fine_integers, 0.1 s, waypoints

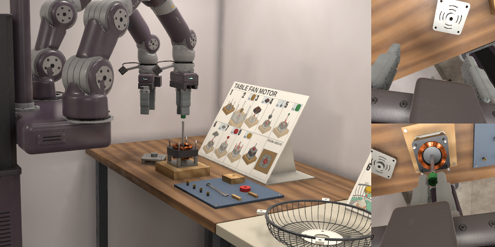R 442 -1 196, 0 -1 -100, 0 -100 1, 14. L 420 211 173, 0 0 -100, -60 -80 0, 94. Base. Camera -441 -1586 493, 48 86 -18, 87 -49 2
44165,-108,19614,31318,11,54,1390,42006,21107,17336,29746,-9975,34,9370,0,0,0

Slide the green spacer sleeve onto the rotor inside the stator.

44192,-115,19319,31417,2,-19,0,42024,21062,17356,29782,-9959,30,9370,7,-2,-3
